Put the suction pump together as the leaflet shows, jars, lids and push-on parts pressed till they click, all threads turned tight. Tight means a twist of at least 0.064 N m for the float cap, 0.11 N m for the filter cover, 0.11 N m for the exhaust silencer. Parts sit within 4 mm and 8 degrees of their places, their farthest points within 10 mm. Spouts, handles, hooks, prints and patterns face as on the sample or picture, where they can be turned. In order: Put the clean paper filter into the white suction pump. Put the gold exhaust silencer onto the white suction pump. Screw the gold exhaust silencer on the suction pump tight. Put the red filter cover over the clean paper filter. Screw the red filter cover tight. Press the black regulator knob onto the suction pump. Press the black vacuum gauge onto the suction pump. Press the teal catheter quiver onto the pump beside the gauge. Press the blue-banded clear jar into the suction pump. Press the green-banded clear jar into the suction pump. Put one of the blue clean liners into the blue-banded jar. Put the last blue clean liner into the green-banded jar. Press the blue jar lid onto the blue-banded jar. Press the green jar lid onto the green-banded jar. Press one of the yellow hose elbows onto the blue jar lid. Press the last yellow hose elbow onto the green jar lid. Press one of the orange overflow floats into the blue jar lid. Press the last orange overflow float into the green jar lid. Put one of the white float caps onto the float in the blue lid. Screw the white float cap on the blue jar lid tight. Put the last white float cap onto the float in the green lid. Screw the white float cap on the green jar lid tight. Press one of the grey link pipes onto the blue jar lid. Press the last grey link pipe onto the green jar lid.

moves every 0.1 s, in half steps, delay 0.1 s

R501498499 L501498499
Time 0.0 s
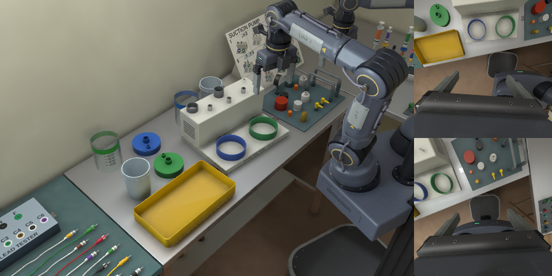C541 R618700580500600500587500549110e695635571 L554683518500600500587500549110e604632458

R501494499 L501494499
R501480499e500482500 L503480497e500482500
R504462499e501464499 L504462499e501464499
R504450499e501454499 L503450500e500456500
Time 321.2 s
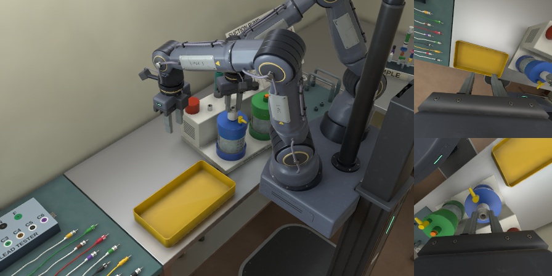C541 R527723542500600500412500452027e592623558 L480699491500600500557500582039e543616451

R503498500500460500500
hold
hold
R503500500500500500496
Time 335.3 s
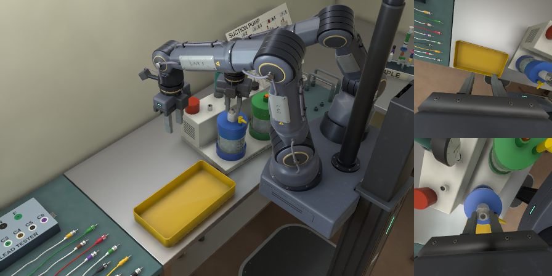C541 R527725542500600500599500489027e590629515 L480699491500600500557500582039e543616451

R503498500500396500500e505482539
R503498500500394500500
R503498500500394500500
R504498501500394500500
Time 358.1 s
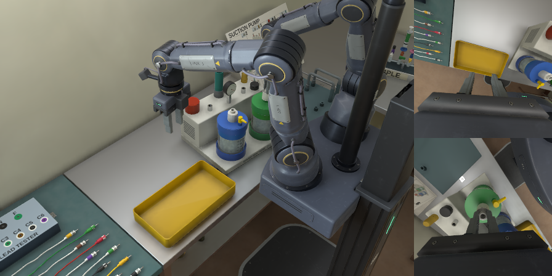C541 R559722569500600500511500401017e604619523 L480699491500600500557500582039e543616451

R503500500500504500500
hold
R504500498500500500510
hold
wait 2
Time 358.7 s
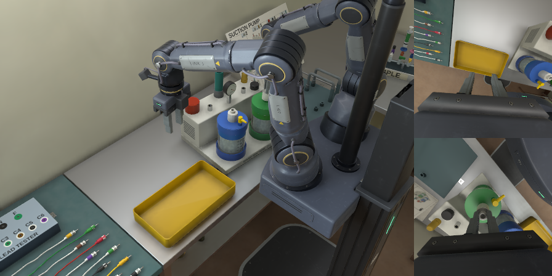C541 R559722569500600500510500400019e604619523 L480699491501600500557500582039e543616451

hold
hold
R501500501500494500500
R501498501500458500500
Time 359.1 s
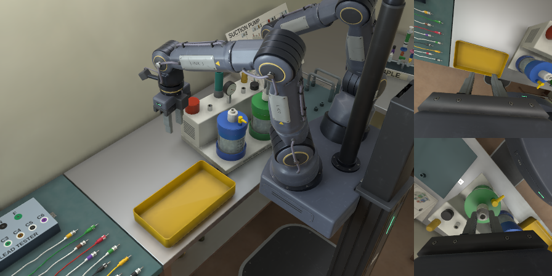C541 R559723569500600500512500401027e604619523 L480699491500600500557500582039e543616451

R501498501500418500500
R503498500500398500500
R503498500500394500500
R503498500500396500500
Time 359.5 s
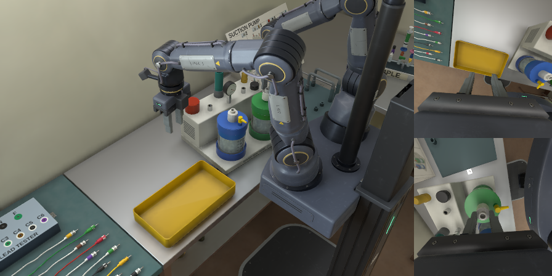C541 R559722569500600500572500431027e609615533 L480699491500600500557500582039e543616451

R503500500499396501500
R503500500499396501500
R503498500500396500500e516496539
R503498500500398500500
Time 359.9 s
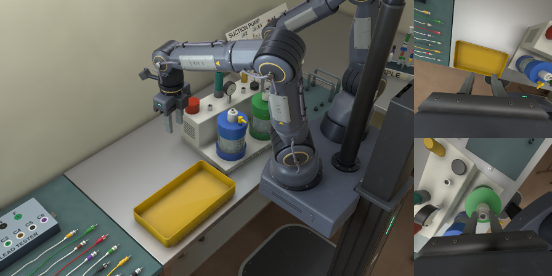C541 R559722569500600500600500502027e614613543 L481699491500600500557500582039e543616451

R503498500500396500500
R503500500500396500500
R503500500500396500500
R503498500500398500500
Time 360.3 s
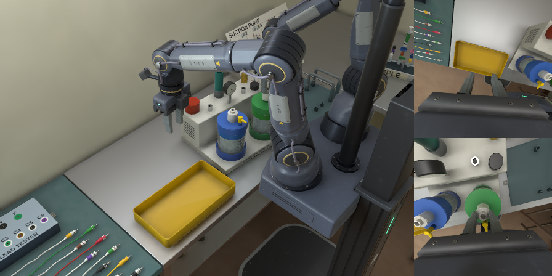C541 R559723569500600500569500572027e617613552 L481699491500600500557500582039e543616451

R504498498500396500500
R504500498500394500500e507502522
R503500500500394500500
R503498500500396500500
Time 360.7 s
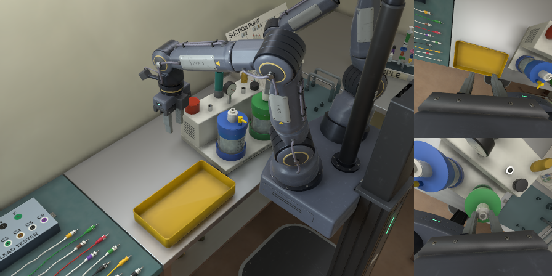C541 R559723569500600500497500600027e619614558 L481699491500600500557500582039e543616451

R503498500500396500500
R503498500500396500500
R503498500500398500500
R501500499500396500500
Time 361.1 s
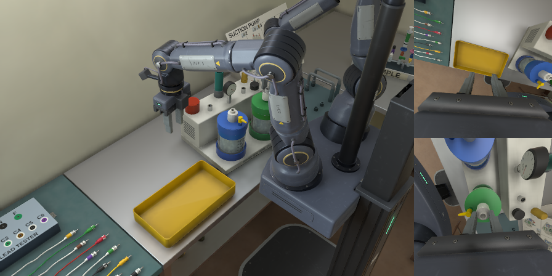C541 R559722569500600500428500569027e620615563 L481699491500600500557500582039e543616451

R501500499499394501500
R503500500499396501500e505502515
R504498498500394500500
R504498498500394500500
